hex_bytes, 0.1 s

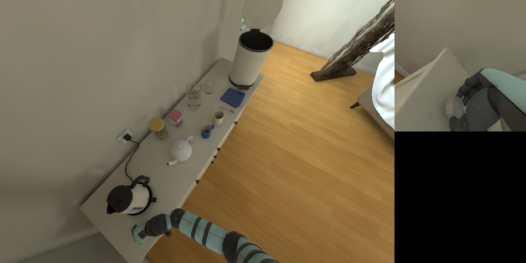R -286 879 -156, -31 93 22, -68 -5 -74, 31, tips 15 24 124, 23 72 125, 5 69 125, -13 67 122, -32 67 109. Base. Camera 1730, 0 90 44, 100 0 0

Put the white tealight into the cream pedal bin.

7E679F6F08297F786FD4A800800800800800800800800800800800800800800800800800800
